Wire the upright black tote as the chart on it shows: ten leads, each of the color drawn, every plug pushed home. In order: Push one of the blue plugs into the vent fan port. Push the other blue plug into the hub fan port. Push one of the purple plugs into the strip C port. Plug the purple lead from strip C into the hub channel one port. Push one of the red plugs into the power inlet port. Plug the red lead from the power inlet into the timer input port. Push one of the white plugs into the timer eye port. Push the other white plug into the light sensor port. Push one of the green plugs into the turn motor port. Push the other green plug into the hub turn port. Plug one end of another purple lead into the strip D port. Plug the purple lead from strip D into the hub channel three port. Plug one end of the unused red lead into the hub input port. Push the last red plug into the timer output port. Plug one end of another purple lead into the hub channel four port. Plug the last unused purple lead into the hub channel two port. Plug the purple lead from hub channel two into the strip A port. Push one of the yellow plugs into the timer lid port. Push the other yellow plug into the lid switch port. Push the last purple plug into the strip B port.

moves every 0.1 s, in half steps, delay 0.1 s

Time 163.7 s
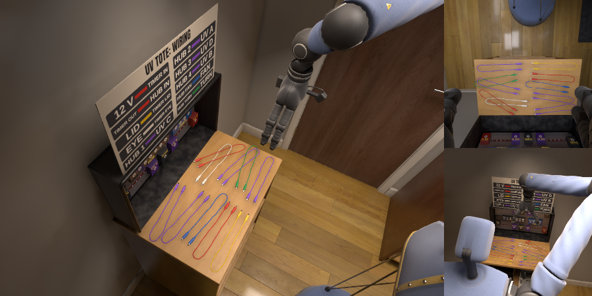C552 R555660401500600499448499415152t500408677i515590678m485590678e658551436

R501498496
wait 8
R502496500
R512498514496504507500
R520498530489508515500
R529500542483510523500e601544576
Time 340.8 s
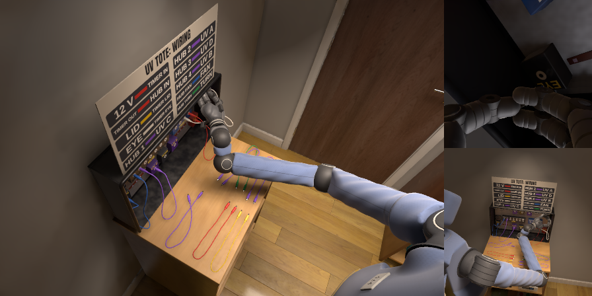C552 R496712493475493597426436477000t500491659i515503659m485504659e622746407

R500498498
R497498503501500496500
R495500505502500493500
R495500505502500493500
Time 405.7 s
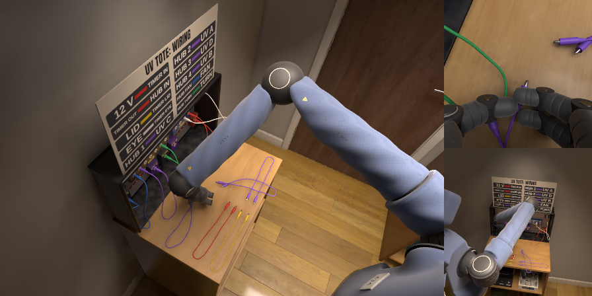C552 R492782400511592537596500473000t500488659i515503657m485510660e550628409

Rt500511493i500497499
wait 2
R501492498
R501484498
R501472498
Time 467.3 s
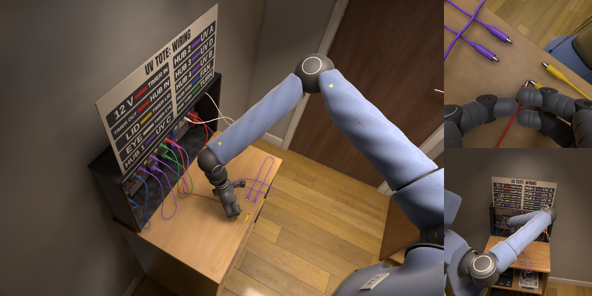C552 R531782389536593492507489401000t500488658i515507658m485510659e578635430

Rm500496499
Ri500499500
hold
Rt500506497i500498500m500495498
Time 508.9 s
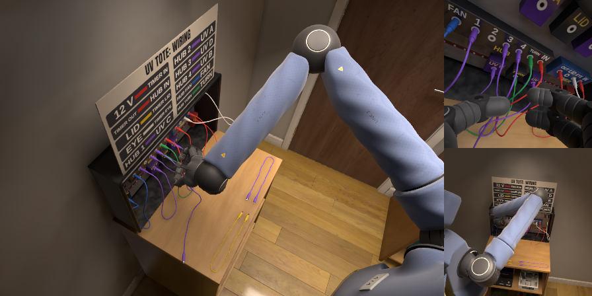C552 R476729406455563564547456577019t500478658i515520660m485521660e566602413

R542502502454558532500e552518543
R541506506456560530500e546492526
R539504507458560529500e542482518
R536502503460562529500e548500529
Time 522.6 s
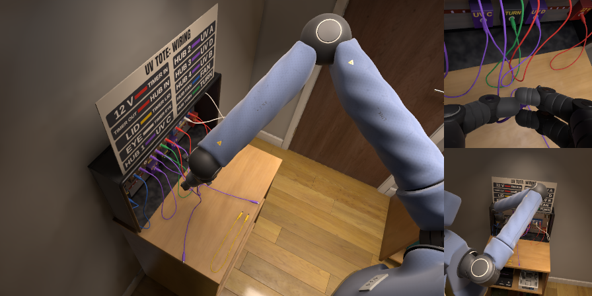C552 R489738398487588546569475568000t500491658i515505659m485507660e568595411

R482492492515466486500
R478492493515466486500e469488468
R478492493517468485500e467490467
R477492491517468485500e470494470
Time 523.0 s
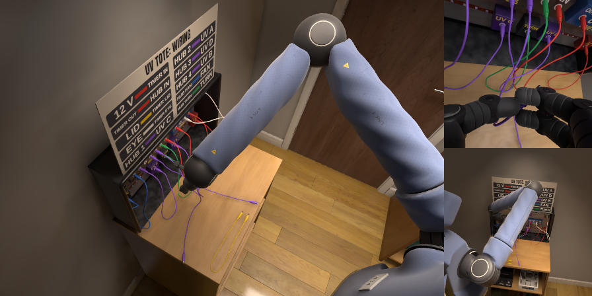C552 R484736398483584551547461579000t500491658i515505659m485507660e562592404

R478492493515468484500e475496473
R476490496517468484500
R476492496517470484500
R476492494517470484500
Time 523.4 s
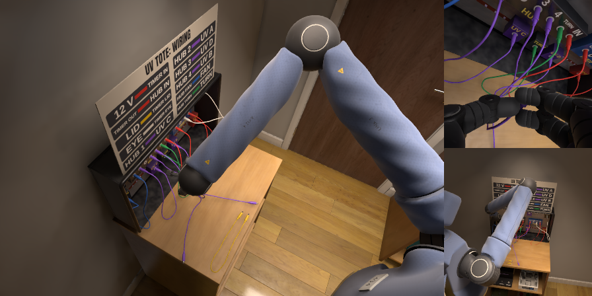C552 R479735397480580557522447582000t500491658i515505659m485507660e556589397

R474492496517470484500
R474494496517470484500
R475498498517472484500
R477498499515476486500
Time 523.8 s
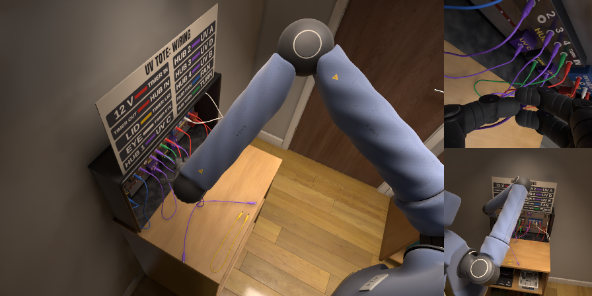C552 R474734397477575561496436577000t500491658i515505659m485507660e550588390

R482498500512482489500
R487498499510486489500
R487498499508486492500
R486498501508486492500e493518506
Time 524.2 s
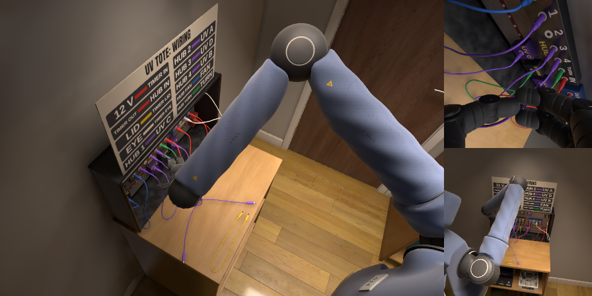C552 R470735398475572564481431570000t500491658i515505659m485507660e546588385

R484500502508486492500e497534521
R484504504510486491500e494532516
R485504506510486491500
R484502502510486491500
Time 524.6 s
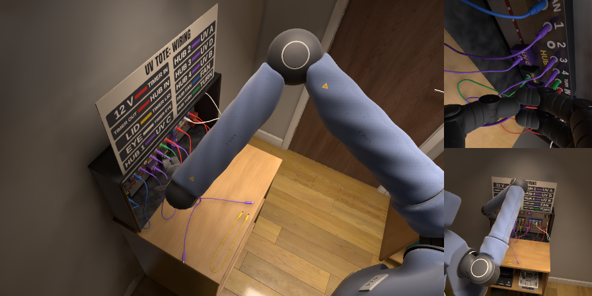C552 R466735399472570566469428563000t500491658i515505659m485507660e545592387

R484502502510488489500
R484502502510488489500
R481504507508486492500
R462514522507488494500
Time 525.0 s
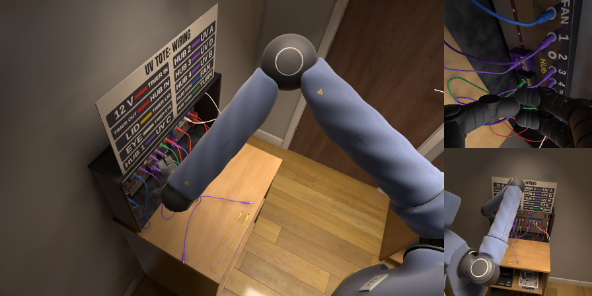C552 R463736401471567568458427554000t500491658i515505659m485507660e542594384

R443526537505492495500e486554520
R447526536503496497500e495568536
R461520526e500554533
R481508513
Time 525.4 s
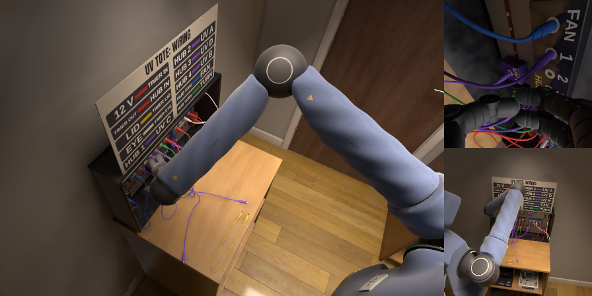C552 R453742408470566569453427550000t500491658i515505659m485507660e540602387

hold
hold
hold
R500498498
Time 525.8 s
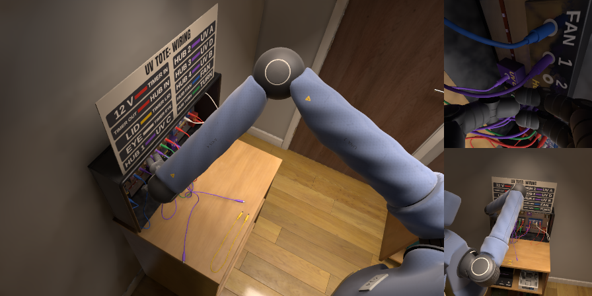C552 R451742409470566569453427549000t500491658i515505659m485507659e539605388

R496498499499502502500
R491496498497504505500
R489496499497504505500
R491496498
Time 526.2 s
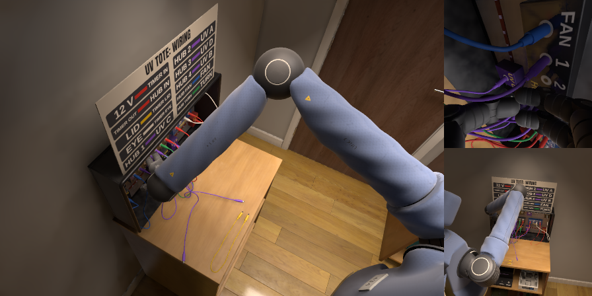C552 R450742409470566568455427551000t500491658i515505659m485507659e540605389

R494496500
R492496500
R492498502
R494498500
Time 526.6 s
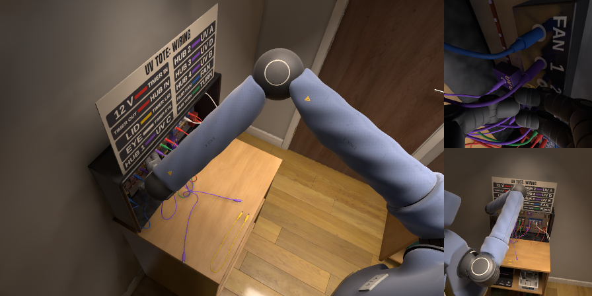C552 R448742410470566568456427552000t500491658i515505659m485507659e539606389

R494498500
R492496502
R501496498
hold
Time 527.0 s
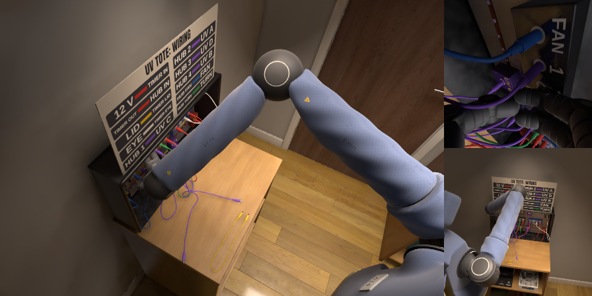C552 R447742410470566568456427552000t500490658i515504658m485507659e539607389

hold
hold
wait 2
R495494495
R490490492
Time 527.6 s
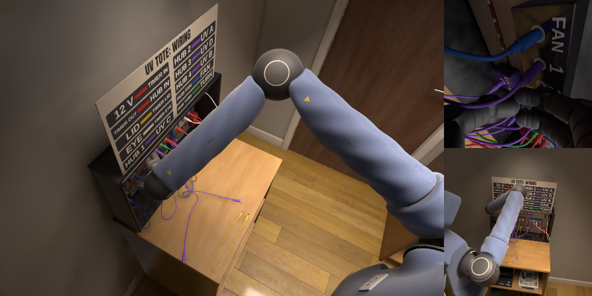C552 R448742410469566568456426552000t500490658i515505659m485507660e539606389

R492490492
R496492493
R498492490500500510500
R495490489503500520500t500503498m500497499
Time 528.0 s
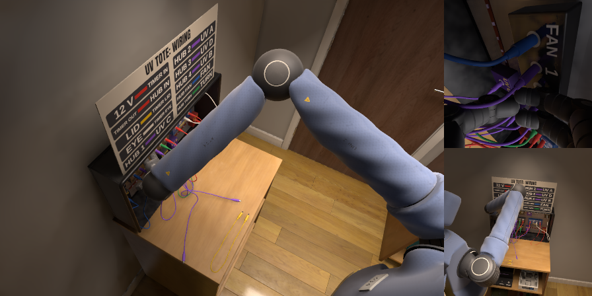C552 R447741409469566568457426552000t500490658i515505659m485507660e539606388

R497490488503498528500t500504498
R497490488501496531500i500499500
R498492490501496531500t500505497m500496498
R496492491501496531500t500506497i500498499
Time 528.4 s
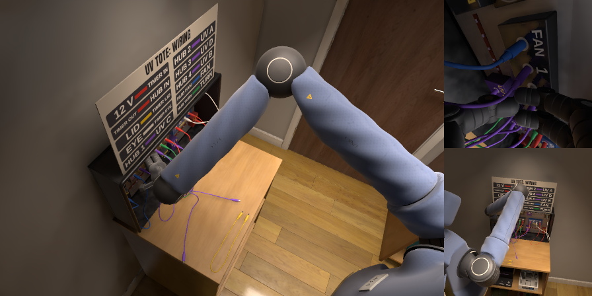C552 R446739407456558569472418551000t500490659i515505659m485507660e541605390

R496492493501496531500
R494492493501494529500t500507496m500495497e520530538
R489494499500496518500i500498499e523536544
R487496507t500508495i500497498m500494497e519532534
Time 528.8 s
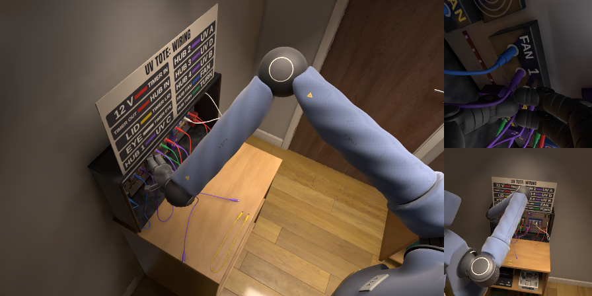C552 R445738406443548567487414550000t500490659i515504658m485507659e543609395

R485498508
R485496506500500502500
hold
Rt500510495i500497498m500493497
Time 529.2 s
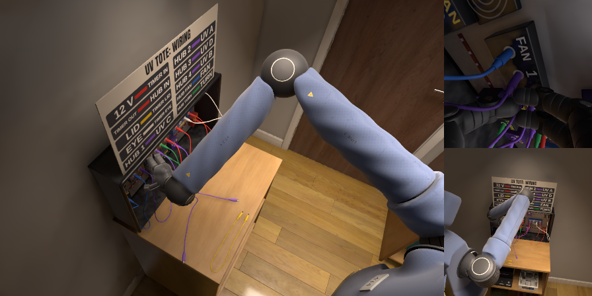C552 R444738407443547567489414550000t500490658i515503658m485507659e545613399

hold
hold
hold
R496494501t500509495i500498499m500494497
R498494499t500502497i500505500m500501499
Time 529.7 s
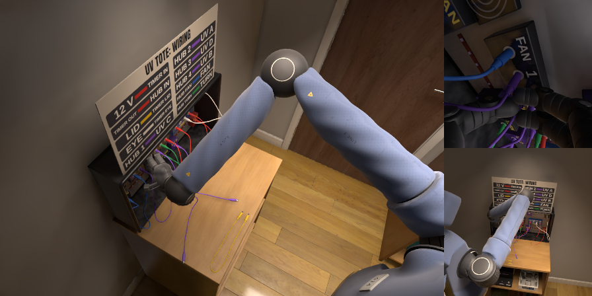C552 R444738407443547567489414550000t500490658i515503658m485507659e545613399

R500496498t500492501i500514502m500509501
R503496495t500488502i500515502m500513501
R510496491t500488502i500513502m500513502
R517494487t500494500m500507501
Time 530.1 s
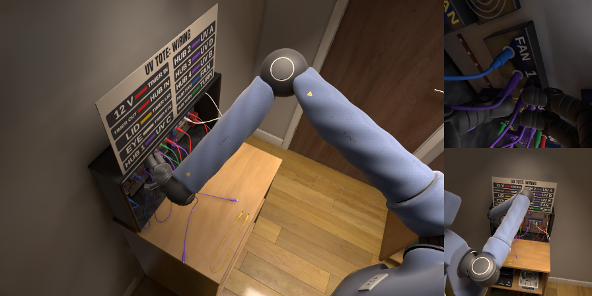C552 R444738407442547567489414550012t500481659i515515659m485516659e546612399

R527488477
R538480464498502500500
R550472451491508506500t500501500m500499500
R559466446481518513500
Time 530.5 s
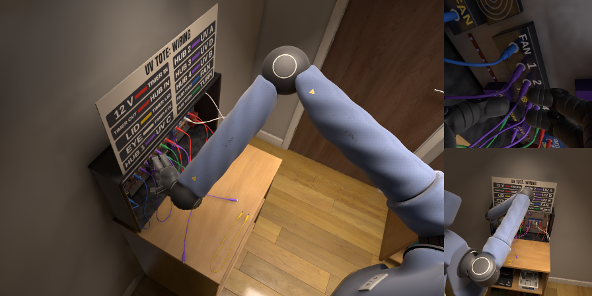C552 R451735402442547567490415552020t500478658i515520660m485521660e546610399

R561466448466532521500e501472487
R559470454458544529500e492436459
R558478467454550532500e496420451
R559486481452552532500e514430472
